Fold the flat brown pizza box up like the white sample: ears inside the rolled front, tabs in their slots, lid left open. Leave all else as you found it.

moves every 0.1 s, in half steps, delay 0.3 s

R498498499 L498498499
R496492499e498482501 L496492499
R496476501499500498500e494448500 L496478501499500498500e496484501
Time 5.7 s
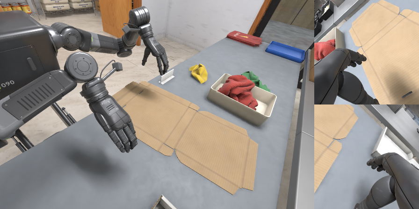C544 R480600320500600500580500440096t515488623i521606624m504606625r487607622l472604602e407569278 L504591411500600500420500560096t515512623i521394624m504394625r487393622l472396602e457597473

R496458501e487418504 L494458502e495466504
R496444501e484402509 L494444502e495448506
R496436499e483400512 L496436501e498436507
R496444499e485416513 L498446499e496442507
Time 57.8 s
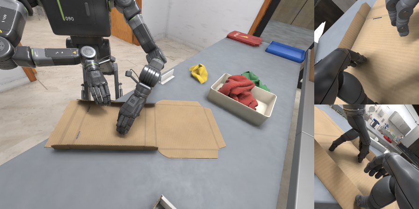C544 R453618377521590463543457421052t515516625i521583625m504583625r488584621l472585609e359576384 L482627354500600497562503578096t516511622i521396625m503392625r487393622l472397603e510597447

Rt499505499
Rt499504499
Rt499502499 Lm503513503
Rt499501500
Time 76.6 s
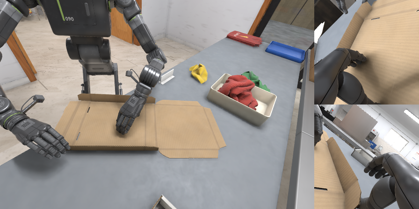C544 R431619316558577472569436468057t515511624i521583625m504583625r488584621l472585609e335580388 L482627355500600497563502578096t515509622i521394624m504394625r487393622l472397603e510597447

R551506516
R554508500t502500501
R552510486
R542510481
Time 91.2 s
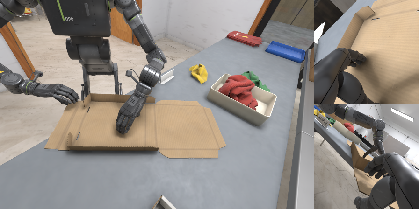C544 R411628380564577497577436496057t515511624i521583625m504583625r488584621l472585609e298582413 L482627355500600497563502578096t515509622i521394624m504394625r487393622l472397603e510597447

R512448486
R517450480
R523454478 Lm500498501
R527458473t499504500
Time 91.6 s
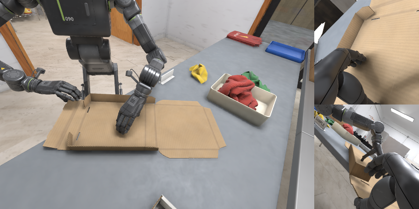C544 R415621380564577497577436496059t515509624i521583625m504583625r488584621l472585609e299578409 L482627355500600497563502578096t515509622i521394624m504394625r487393622l472397603e510597447

R530462470
R534466467t498506500
R538470466t498507500
R540474467
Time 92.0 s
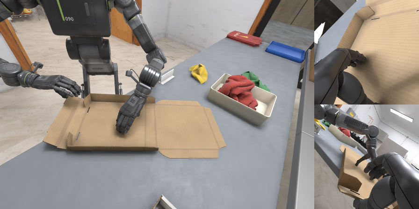C544 R419612376564577497577436496061t516507624i521583625m504583625r488584621l472585609e300573403 L482627355500600497563502578096t515509622i521394624m504394625r487393622l472397603e510597447

R542478466t498508500
R544484466
R546486465t498507500
R546490467t499507500e543504476
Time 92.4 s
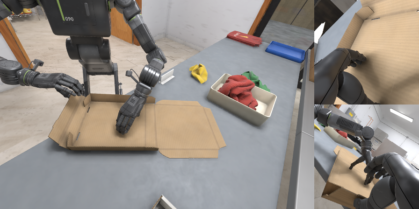C544 R426606370564577497577436496060t515508624i521583625m504583625r488584621l472585609e306568396 L482627355500600497563502578096t515509622i521394624m504394625r487393622l472397603e510597447

R540494467t499506500e538508482
R504502474e510512499
R465512481e478514517
R441520485t499502500e461518531
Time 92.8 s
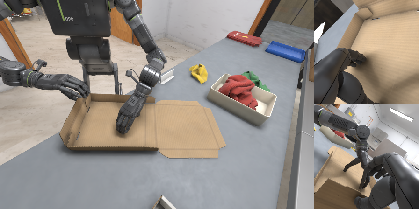C544 R434603364564577497577436496056t515512624i521583625m504583625r488584621l472585609e314567390 L482627355500600497563502578096t515509622i521394624m504394625r487393622l472397603e510597447

R439522485t499500500e464514532
R447518483501498504500t499499500e470498520
R455508482502496512500t500499500e478474503
R466486477501494525500t500498500
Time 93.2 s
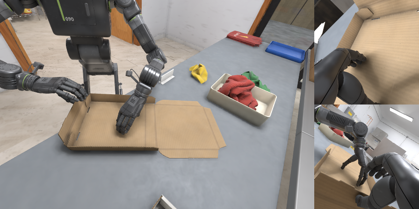C544 R430604360564577496577436496053t514515625i521583625m504583625r488584621l472585609e312569392 L482627355500600497563502578096t515509622i521394624m504393625r487393622l472397603e510597447

R471468473502494533500 Lm499499501
R465468467502492539500t501498500
R453480464502492539500t501498500
R446486460502490539500
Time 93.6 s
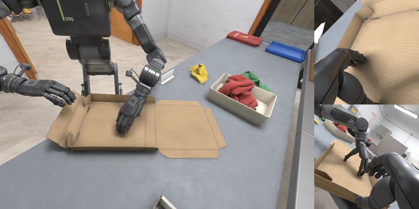C544 R420606357558582498582442497054t514513625i521583625m504583625r488584621l472585609e307564393 L482627355500600497563502578096t515509622i521394624m504393625r487393622l472397603e510597447

R447490462501492537500
R465494473499494525500
R485498486
hold
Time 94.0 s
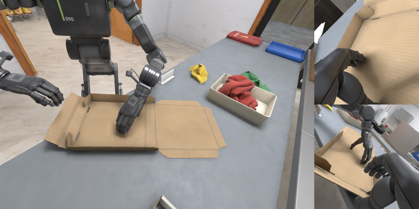C544 R410601351535594501594465502056t515511625i521583625m504583625r488584621l472585609e308547387 L482627355500600497563502578096t515509622i521394624m504393625r487393622l472397603e510597447

hold
hold
hold
hold
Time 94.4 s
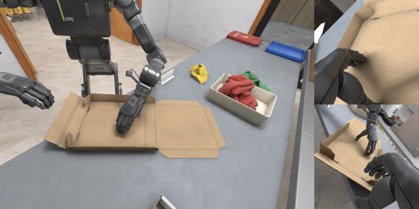C544 R405600348524597501597476505057t515511625i521583625m504583625r488584621l472585609e309542386 L482627355500600497563502578096t515509622i521394624m504394625r487393622l472397603e510597447

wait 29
Lm499499502
hold
hold
hold
Lm499499501
hold
hold
Lm499499500
hold
hold
hold
Lm499499501
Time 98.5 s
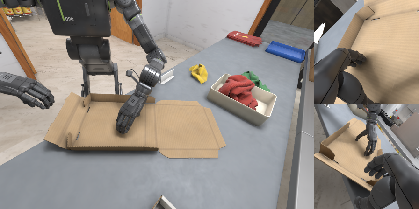C544 R405600348524597501597476505057t515511625i521583625m504583625r488584621l472585609e310542386 L482627355500600497563503578096t515509622i521394624m504394626r487393622l472397603e510597447

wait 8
Lm499499502
hold
hold
hold
hold
hold
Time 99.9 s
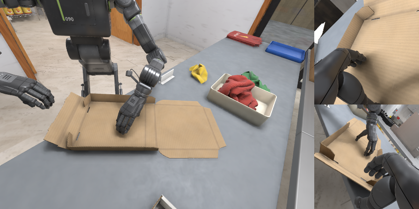C544 R405600348524597501597476505057t515511625i521583625m504583625r488584621l472585609e310542386 L482627355500600497563503578096t515509622i521394624m504394626r487393622l472397603e510597447

hold
hold
hold
hold
Lm499498500
hold
hold
hold
hold
Lm499499501
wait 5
Lm499499502
hold
hold
hold
hold
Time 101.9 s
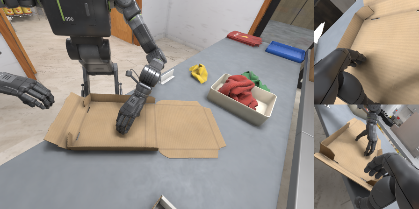C544 R405600348524597501597476505057t515511625i521583625m504583625r488584621l472585609e310542386 L482627355500600497563502578096t515509622i521394624m504394625r487393622l472397603e510597447

Rt513506501i501509499m499504501
Rt541527495i502526495m499516501r499509500l499503499
Rt554551479i504545485m500540498r498527498l495513495
Rt540568461i504545478m500555485r496546488l492524489
Rt501570454i503530481m501547480r496548478l490529482 Lm499499501
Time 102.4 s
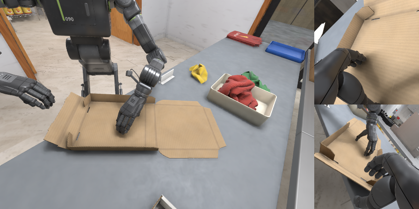C544 R405600348524597501597476505058t522514625i521588625m504585626r488584621l472585609e310542386 L482627355500600497563503578096t515509622i521394624m504394626r487393622l472397603e510597447

Rt487546468i502514488m501525484r497532480l492524481
Rt487520486m500509492
Rt495504498i500495503m500500499
Rt501499501i498474512m500483509r501492506l500499500 Lm499499500
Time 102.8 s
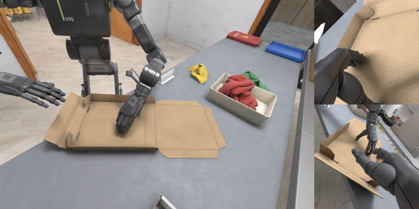C544 R405600348524597501597476505034t570591582i526637604m504643612r483635607l463613595e310542386 L482627355500600497563503578096t515509622i521394624m504394626r487393622l472397603e510597447

Rt502497503i497453509m500459512r502469515l503485510
Ri498452498m500450503r503449510l506464512
Ri499469494m500460495r503453500l506458503
Rt502498501m500478494r502467492l505467497
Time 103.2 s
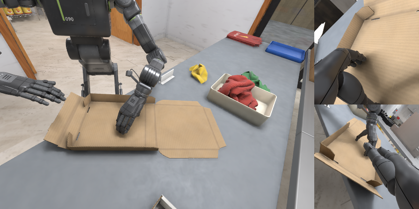C544 R405600348524597501597476505014t561601576i525622611m504636614r483638604l460620587e310542386 L482627355500600497563502578096t515509622i521394624m504394625r487393622l472397603e510597447

Rt502497502i500496498m500490497l502483495
Ri500498498m500495498l501492498
Rr500498499l500495498 Lm500499502
hold
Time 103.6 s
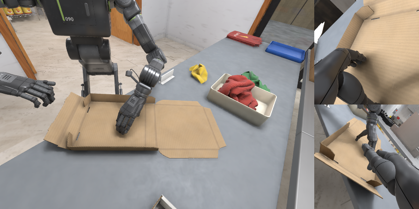C544 R405600348524597501597476505000t563598578i523582607m504588613r487582608l468575594e310542386 L482627355500600497563502578096t515509622i521394624m504393625r487393622l472397603e510597447

Rl500499499
hold
Rt503497500l499498501
Rt503492504l501496503 Lm499499501
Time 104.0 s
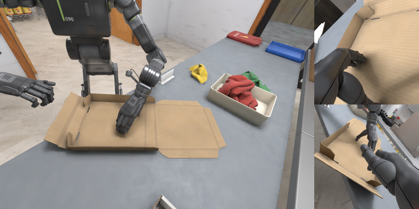C544 R405600348524597501597476505000t564596580i523580605m504584611r487578606l468568592e310542386 L482627355500600497563503578096t515509622i521394624m504394625r487393622l472397603e510597447

Rt503492505l502496503
Rt504491504l503496502
Rt507490503l502501502
Rt508490502l501503503
Rt510488502
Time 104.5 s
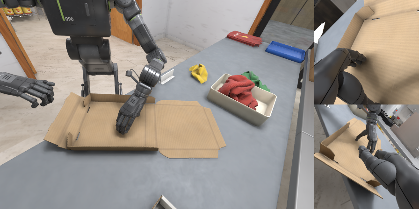C544 R405600348524597501597476505000t566590583i523580605m504584611r487578606l469565594e310542386 L482627355500600497563503578096t515509622i521394624m504394625r487393622l472397603e510597447

Rt510487502l500503502
Rt510487502l500503502
Rt509486502l500503502
Rt508486502l500503502
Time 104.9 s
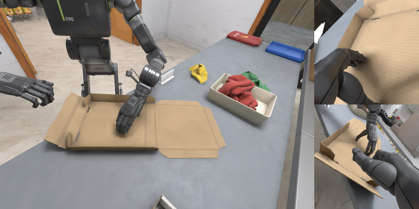C544 R405600348524597501597476505000t575578586i523580605m504584611r487578606l471567597e310542386 L482627355500600497563503578096t515509622i521394624m504394625r487393622l472397603e510597447

Rt506487502l499503502
Rt505487501l499503502
Rt505487501l499503502
Rt505487500l500503502
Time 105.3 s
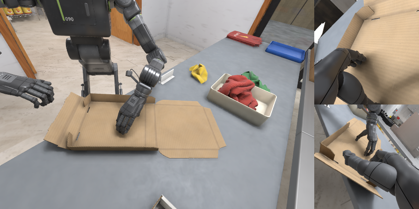C544 R405600348524597501597476505006t587561589i523580605m504584611r487578606l471570600e310542386 L482627355500600497563503578096t515509622i521394624m504394625r487393622l472397603e510597447

Rt504489499l500503502
Rt502492500l500503501
Rl500504501
R499510498501500498500l500504501
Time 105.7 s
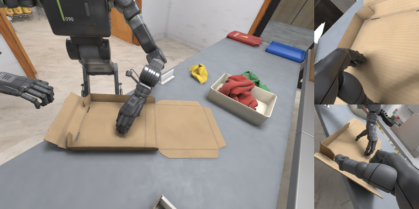C544 R405600348524597501597476505022t593546591i523580605m504584611r487578606l470575602e310542386 L482627355500600497563503578096t515509622i521394624m504394625r487393622l472397603e510597447

R491540497501500489500t499499501
R482572497502500479500l499503501
R480586496503500474500l499503501
R484582496501500475500t499499501l499503501
